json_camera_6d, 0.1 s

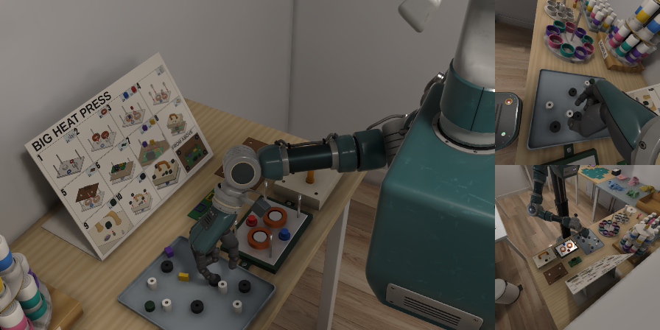R -52 209 1198, 22 79 57, -86 43 -27, 18, tips 15 24 124, 15 69 125, 6 44 74, -10 40 66, -21 39 60. Base. Camera 1024, -1 -75 -66
{"arm": {"position": [-0.052, 0.209, 1.198], "rotation": [0.458, 0.431, -0.778, -0.862, 0.430, -0.270], "gripper": 0.018, "thumb": [0.015, 0.024, 0.124], "index": [0.015, 0.069, 0.125], "middle": [0.006, 0.044, 0.074], "ring": [-0.010, 0.040, 0.066], "little": [-0.021, 0.039, 0.060]}, "base": [0.000, 0.000, 0.000]}

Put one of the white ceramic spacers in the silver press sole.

{"arm": {"position": [-0.052, 0.217, 1.203], "rotation": [0.457, 0.432, -0.778, -0.863, 0.427, -0.270], "gripper": 0.018, "thumb": [0.015, 0.024, 0.124], "index": [0.015, 0.070, 0.125], "middle": [0.006, 0.044, 0.074], "ring": [-0.010, 0.040, 0.066], "little": [-0.021, 0.039, 0.060]}, "base": [0.000, 0.000, 0.000]}
